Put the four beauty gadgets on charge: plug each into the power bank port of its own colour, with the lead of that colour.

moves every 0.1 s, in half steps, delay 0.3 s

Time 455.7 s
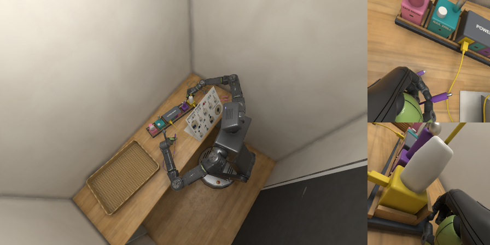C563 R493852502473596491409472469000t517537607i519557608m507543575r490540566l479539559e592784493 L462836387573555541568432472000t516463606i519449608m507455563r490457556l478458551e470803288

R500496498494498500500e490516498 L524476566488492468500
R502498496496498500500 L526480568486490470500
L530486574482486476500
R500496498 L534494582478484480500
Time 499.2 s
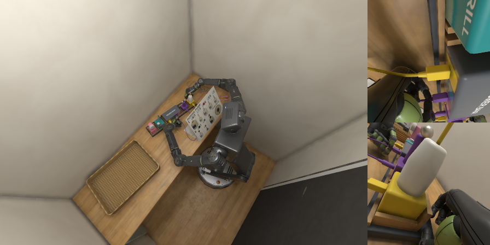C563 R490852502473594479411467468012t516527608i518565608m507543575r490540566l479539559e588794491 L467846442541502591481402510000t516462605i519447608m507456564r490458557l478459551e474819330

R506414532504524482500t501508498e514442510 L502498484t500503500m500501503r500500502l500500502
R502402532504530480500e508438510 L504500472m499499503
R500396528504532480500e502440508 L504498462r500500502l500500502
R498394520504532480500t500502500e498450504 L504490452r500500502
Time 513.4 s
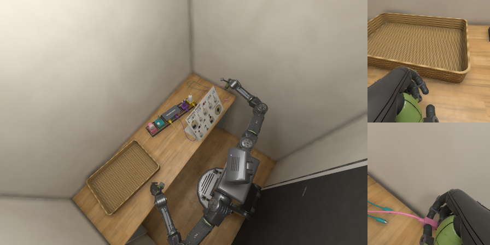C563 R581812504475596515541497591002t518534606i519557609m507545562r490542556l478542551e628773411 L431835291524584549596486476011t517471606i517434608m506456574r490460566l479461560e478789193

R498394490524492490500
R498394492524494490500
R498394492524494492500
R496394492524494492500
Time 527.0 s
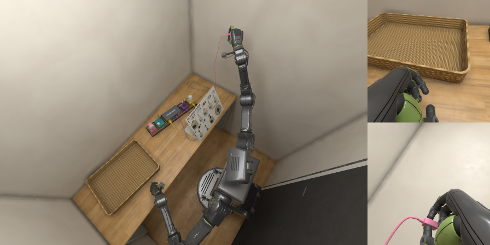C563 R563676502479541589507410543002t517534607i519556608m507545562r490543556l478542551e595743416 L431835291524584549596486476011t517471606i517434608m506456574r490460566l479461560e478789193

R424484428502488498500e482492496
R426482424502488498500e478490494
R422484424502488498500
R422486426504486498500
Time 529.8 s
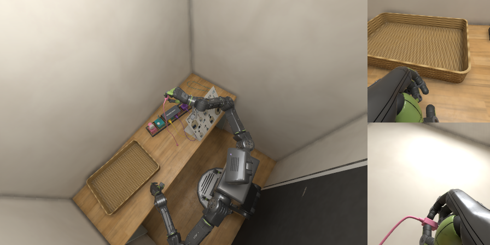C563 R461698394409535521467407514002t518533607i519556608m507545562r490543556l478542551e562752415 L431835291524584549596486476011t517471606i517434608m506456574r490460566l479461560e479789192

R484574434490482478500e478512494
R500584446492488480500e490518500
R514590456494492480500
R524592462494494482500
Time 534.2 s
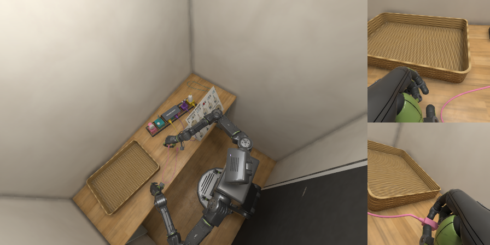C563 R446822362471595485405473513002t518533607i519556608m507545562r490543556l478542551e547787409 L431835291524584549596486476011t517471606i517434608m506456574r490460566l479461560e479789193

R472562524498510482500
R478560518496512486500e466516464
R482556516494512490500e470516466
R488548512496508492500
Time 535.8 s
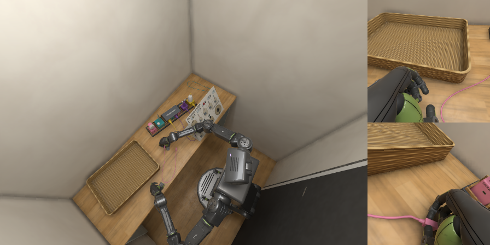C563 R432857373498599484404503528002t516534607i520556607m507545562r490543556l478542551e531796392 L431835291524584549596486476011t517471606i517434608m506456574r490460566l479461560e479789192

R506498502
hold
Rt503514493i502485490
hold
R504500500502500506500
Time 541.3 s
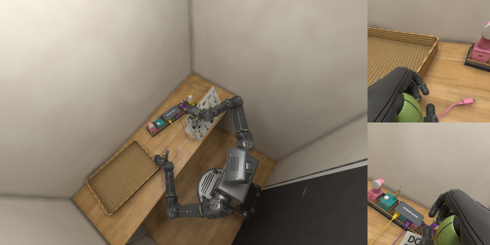C563 R494768405472595516435469570008t517530607i518564608m506544574r490540566l478539560e581758420 L432839350507584554599499489008t518470606i518436608m506457574r490460566l478461560e464812243

R518492510502504498500 L498506514
hold
hold
hold
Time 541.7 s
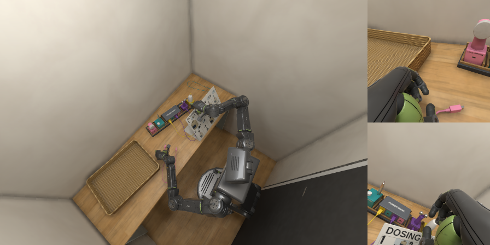C563 R504766413474595519442469575008t517530607i518564608m506544574r490540566l478539560e591760421 L431843360504584554600501491008t518470606i518436608m506457574r490460566l478461560e466815255

hold
hold
R498498494
hold
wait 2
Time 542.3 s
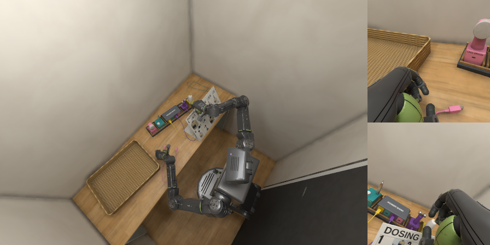C563 R504766413474595519442468575008t517530607i518564608m506544574r490540566l478539560e592760421 L431843360504584554600501491008t518470606i518436608m506457574r490460566l478461560e466815256

L504504502502504502500
L506514510502508500500
L508532520502514500500
L510544528502520500500
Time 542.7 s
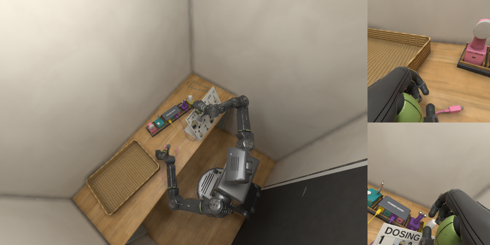C563 R504766413474595519442469575008t517530607i518564608m506544574r490540566l478539560e591759421 L431843360504584554600501491008t518470606i518436608m506457574r490460566l478461560e466815256

L510554530502520500500
L510552526502516500500
L508540516
L504524506500504500500
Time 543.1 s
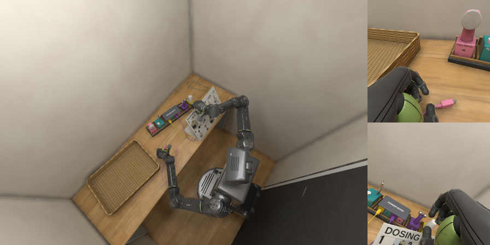C563 R504766413474595519442468575008t517530607i518564608m506544574r490540566l478539560e591759421 L433851365510583555598502479008t518470606i518436608m506457574r490460566l478461560e467817258

L502512500
L500506496e498496502
Le496496500
hold
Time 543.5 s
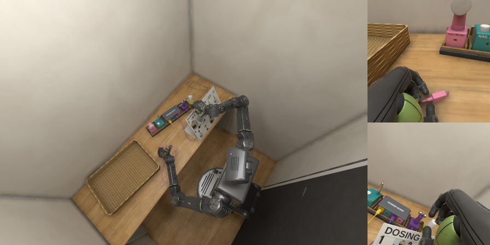C563 R504766413474595519442469575008t517530607i518564608m506544574r490540566l478539560e591759421 L434859369513583554596502474008t518470606i518436608m506457574r490460566l478461560e470819261

hold
hold
Lt500495500i501505500
hold
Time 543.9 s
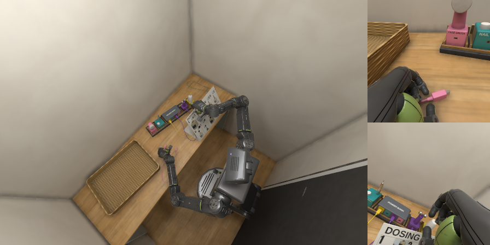C563 R504766413474595519442469575008t517530607i518564608m506544574r490540566l478539560e591760421 L434859369513583554596502474008t518470606i518436608m506457574r490460566l478461560e469819261

L500500496i501505500
L498504496i500505500
L500506498t500499500i500505500
L500498498t499498500i500505500
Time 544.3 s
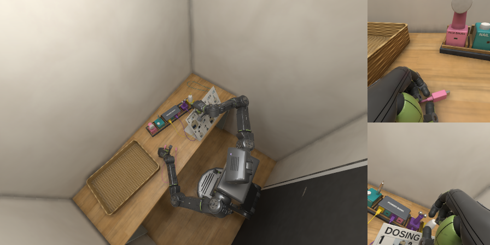C563 R504766413474595519442468575008t517530607i518564608m506544574r490540566l478539560e591760421 L434859369513583554596502474002t518466606i519440608m506457574r490460566l478461560e469819261

Lt500498500i501505500
Lt500501500i500501500
L502498498t500498499i500503498m500500499r500500499l501500499
Li500503498m500500497r500500497l501500497
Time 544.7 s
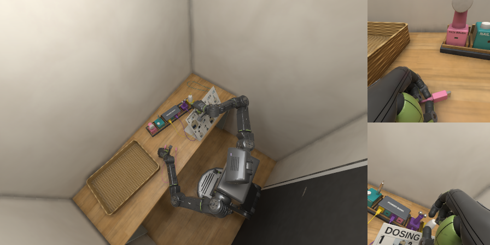C563 R504766413474595519442468575008t517530607i518564608m506544574r490540566l478539560e591760421 L434860369513583554596502474000t518464607i519445608m506457574r490460566l478461560e469819261

Lm500500497
Lt500497499i501503498m500500497r500500497l500500498
L502500498t501492496i502508495m500500497r500499498l500499498
L502504498t502486492i503513491m500500497r500499497
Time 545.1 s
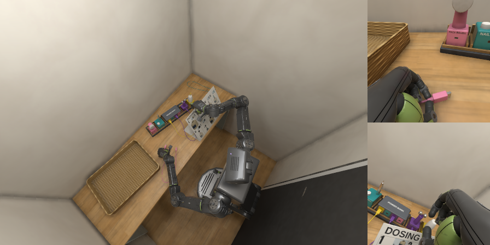C563 R504766413474595519442469575008t517530607i518564608m506544574r490540566l478539560e591760421 L434860369513583554596502474000t518464606i519446608m506457572r490460564l479461558e469819261

Lt501486492i502514491m500500497l500499498
Lt501486492m500500497r500500497l500499498
Lm500500497r500499497l500499498
Lm500500497l500499498
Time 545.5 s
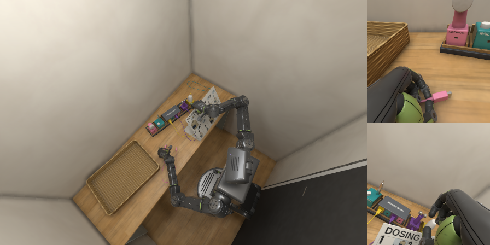C563 R504766413474595519442468575008t517530607i518564608m506544574r490540566l478539560e591760421 L434860369513583554596502474000t518463605i520447607m506457568r490459561l479460555e469819261

Lm500499498r500499498l500499498
hold
L500496496
L500484496m500499499r500499499
L500480498
Lt501491495i502510494l500500499
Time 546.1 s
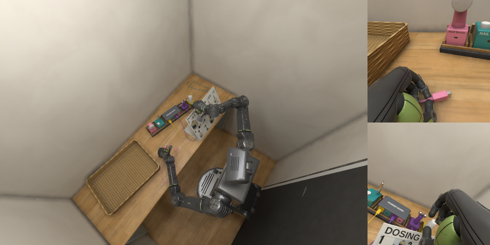C563 R504766413474595519442468575008t517530607i518564608m506544574r490540566l478539560e591760421 L434860369513583554596502474000t518462605i519448607m506456564r490458557l478458552e469819261

Lt501494498i501506497
hold
hold
L500494496t501493497i501507496
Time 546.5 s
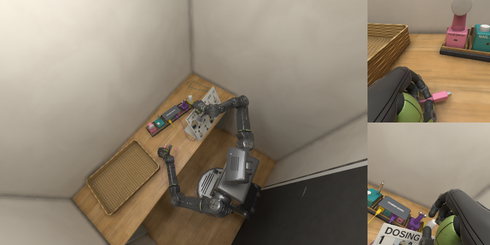C563 R504766413474595519442469575008t517530607i518564608m506544574r490540566l478539560e591760421 L434858369513583554596502474000t518463605i519448607m506455563r490457556l478458551e469819261

L500488498
L500474498
L502460498
L504456494502496492500
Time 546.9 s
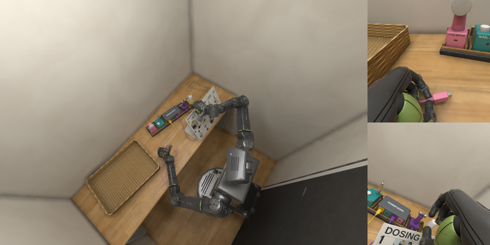C563 R504766413474595519442468575008t517530607i518564608m506544574r490540566l478539560e591760421 L434858369513583554596502474000t518463606i520447608m506455563r490457556l478458551e469818260

L508460488502492480500
L510466484502488472500
L510474482504486468500
L512480482504486464500e492490494
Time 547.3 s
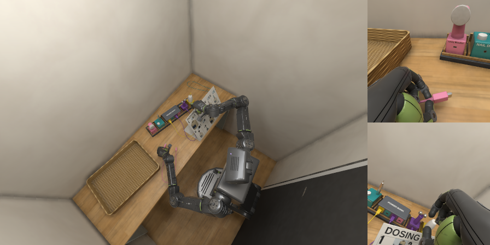C563 R504766413474595519442469575008t517530607i518564608m506544574r490540566l478539560e591760421 L434851369515582555597500475000t518463606i519447608m506455563r490457556l478458551e467816260

L512480480502486464500
L512478482502486464500t501492496i501508495
L514480482504486464500
L514482482504486464500
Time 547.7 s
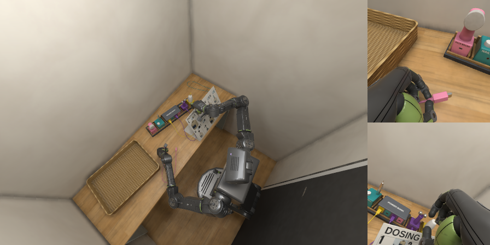C563 R504766413474595519442469575008t517530607i518564608m506544574r490540566l478539560e591760421 L437845366528576559596478484000t518463606i519447608m506455563r490457556l478458551e466815259

L512482480502486466500
L512482480502486466500
L514482480504486464500
L514482480504486464500
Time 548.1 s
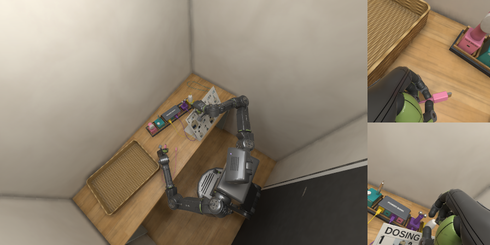C563 R504766413474595519442469575008t517530607i518564608m506544574r490540566l478539560e591760421 L440841362540566564588453493000t518463606i519447608m506455563r490457556l478458551e465814257

L512482480504488466500
L512482484502488468500
L512486486502490472500
L510490488502492480500
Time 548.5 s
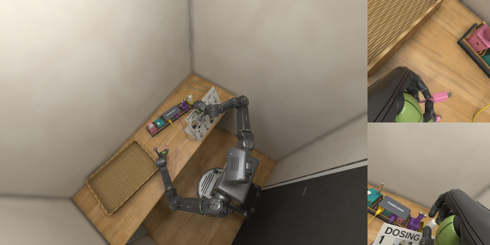C563 R504766413474595519442469575008t517530607i518564608m506544574r490540566l478539560e591760421 L443837359548553570573432501000t518463606i519447608m506455563r490457556l478458551e466815256

L506492490502496488500
L502494494500498494500
hold
hold
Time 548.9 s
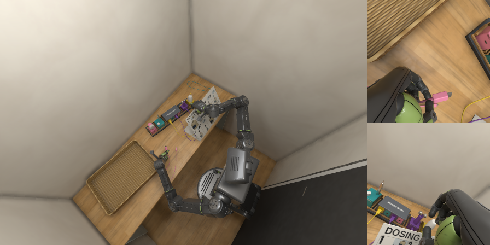C563 R504766413474595519442469575008t517530607i518564608m506544574r490540566l478539560e591760421 L445834356552541575558418505000t518463606i519447608m506455563r490457556l478458551e466816254

hold
L502498498 B502496500
B505487499
L502498502 B510474499
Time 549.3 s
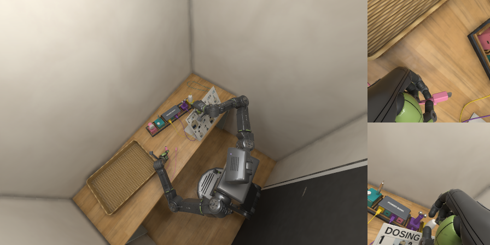C563 R504766413474595519442469575008t517530607i518564608m506544574r490540566l478539560e591760421 L445833356553540575555417505000t518463606i519447608m506455563r490457556l478458551e466816254

L504498508500500500500 B516463499
B520453498
B522448497
B522446497
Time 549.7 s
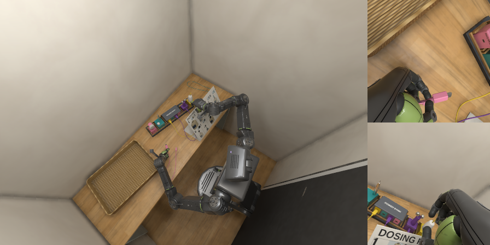C563 R505765419474594520442468575008t517530607i518564608m506544574r490540566l478539560e592760426 L446833362553539575555417505000t518463606i519447608m506455563r490457556l478458551e467816260

B522448498
B519453498
B516462499
B511473499
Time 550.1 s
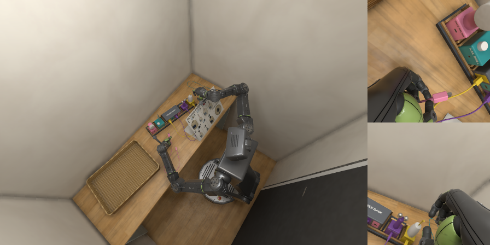C563 R509766446474595519443469576008t517530607i518564608m506544574r490540566l478539560e596760449 L451833390553540575555417505000t518463606i519447608m506455563r490457556l478458551e470816284

B506485499
hold
hold
hold
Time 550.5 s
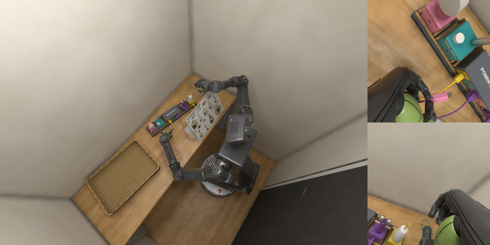C563 R513766462474595519443469576008t517530607i518564608m506544574r490540566l478539560e599759468 L454833406554540574555417504000t518463606i519447608m506455563r490457556l478458551e472816302

hold
hold
hold
hold
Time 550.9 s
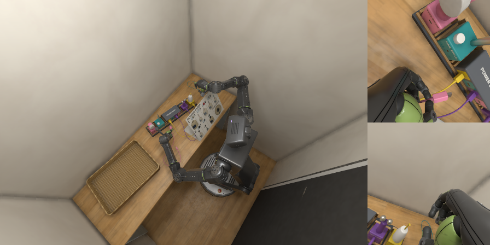C563 R512765460474594520443468576008t517530607i518564608m506544574r490540566l478539560e599759469 L453833404554539575555417504000t518463606i519447608m506455563r490457556l478458551e473816303

hold
hold
hold
hold
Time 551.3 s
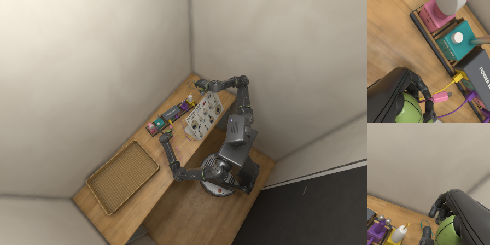C563 R513766462474595520443469576008t517530607i518564608m506544574r490540566l478539560e600760469 L454833406554540574555417504000t518463606i519447608m506455563r490457556l478458551e473816304

L506498504500498498500
L512498510500496494500
L520500518502492488500
L528500524502488482500
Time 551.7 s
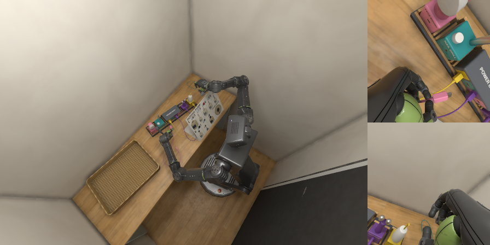C563 R513766462474595520443468576008t517530607i518564608m506544574r490540566l478539560e600760469 L454833406554539575555417504000t518463606i519447608m506455563r490457556l478458551e473816304

L538500534502484476500
L546500542502482472500
R502498498 L550502546504480470500
L550500546504478468500
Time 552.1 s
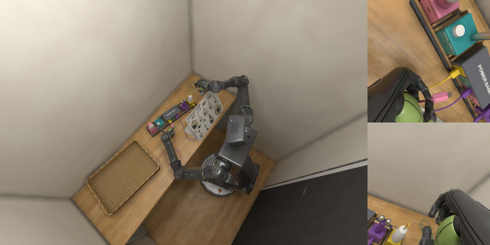C563 R513766462474595520443469576008t517530607i518564608m506544574r490540566l478539560e600760469 L458833411552533579546411507000t518463606i519447608m506455563r490457556l478458551e474817307

L550500546502480468500
L552504548502480470500
L552512554504482474500
L550522558502484476500
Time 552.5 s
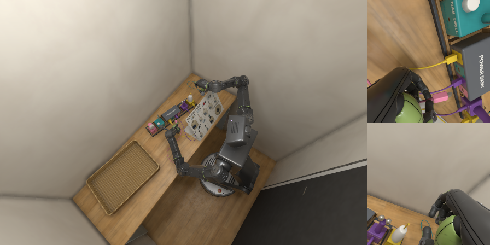C563 R513766462474595520443469576008t517530607i518564608m506544574r490540566l478539560e600760469 L468833422546520587523403510000t518463606i519447608m506455563r490457556l478458551e479822314

L538530554502488482500
L524534544502492490500
L508532532
L498524522
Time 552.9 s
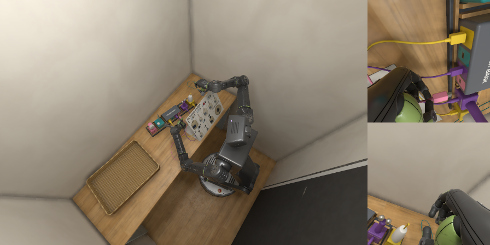C563 R513766462474595520443468576008t517530607i518564608m506544574r490540566l478539560e600760469 L479836434538511592502401511000t518463606i519447608m506455563r490457556l478458551e486826323

L496516514500500500500
L498508508
hold
hold
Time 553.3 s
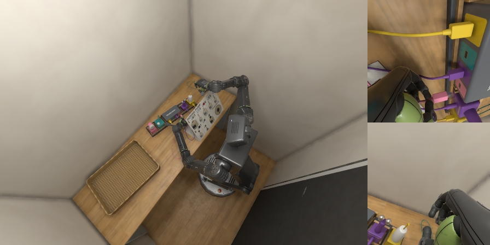C563 R513766462474595520443469576008t517530607i518564608m506544574r490540566l478539560e600760469 L480843441536509593499400510000t518463606i519447608m506455563r490457556l478458551e490827329

hold
hold
hold
hold
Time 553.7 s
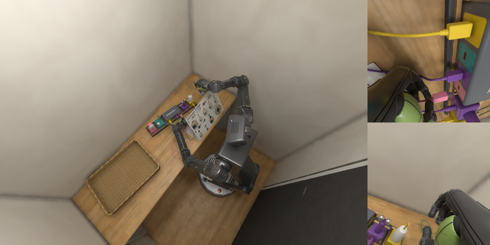C563 R513766462474595520443468576008t517530607i518564608m506544574r490540566l478539560e600760469 L480844442536509593499401510000t518463606i519447608m506455563r490457556l478458551e491826330

hold
hold
hold
hold
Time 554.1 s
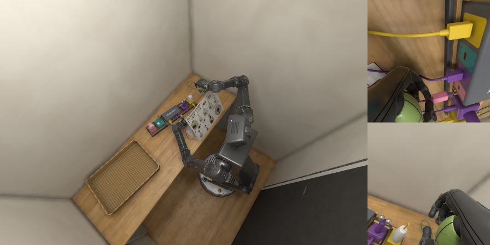C563 R513766462474595520443468576008t517530607i518564608m506544574r490540566l478539560e600760469 L480844442536509593499401510000t518463606i519447608m506455563r490457556l478458551e491826330

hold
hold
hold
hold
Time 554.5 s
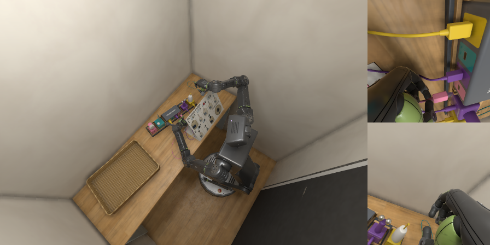C563 R513766462474595520443469576008t517530607i518564608m506544574r490540566l478539560e600760469 L480844442536509593499401510000t518463606i519447608m506455563r490457556l478458551e491826330

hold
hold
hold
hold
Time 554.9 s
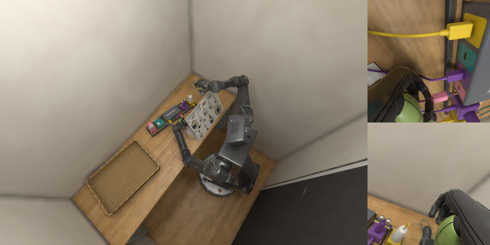C563 R513766462474595520443469576008t517530607i518564608m506544574r490540566l478539560e600760469 L479844442536509593499401510000t518463606i519447608m506455563r490457556l478458551e491826330

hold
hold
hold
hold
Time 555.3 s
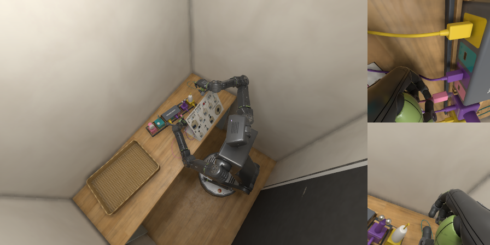C563 R513766462474595520443469576008t517530607i518564608m506544574r490540566l478539560e600760469 L479844442536509593499401510000t518463606i519447608m506455563r490457556l478458551e491826330

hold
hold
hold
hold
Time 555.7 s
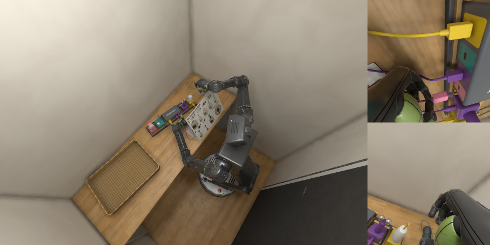C563 R513766462474595520443469576008t517530607i518564608m506544574r490540566l478539560e600760469 L480844442536509593499401510000t518463606i519447608m506455563r490457556l478458551e491826330

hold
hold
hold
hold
